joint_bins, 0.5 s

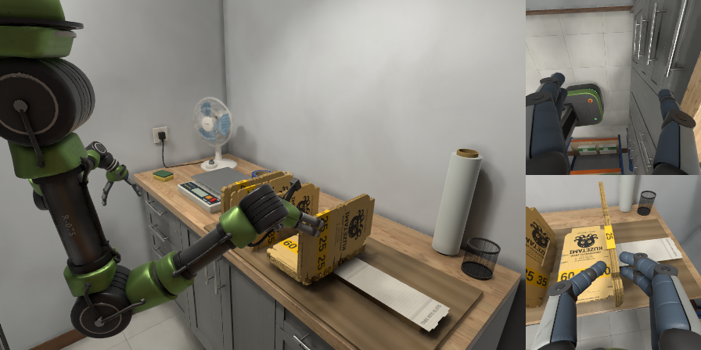R joints 32 -1 125 55 -87 60, 562 -365 1134, 83 -17 -53, -17 -98 6, 18, tips 0 -18 145, 12 17 146, -12 17 146. L joints 54 15 87 37 -82 115, 438 591 927, 3 2 -100, 98 -22 2, 126, tips 0 75 145, 12 -74 147, -12 -74 147. Torso joints 730. Base. Camera -21 -794 1538, 65 67 -36, 72 -69 0

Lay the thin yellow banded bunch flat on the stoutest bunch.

134 115 133 138 135 111 36 128 128 128 128 128 128 128 128 128 128 128 128 128 128 128 255 128 128 128 128 128 128 128 128 128 128 128 128 128
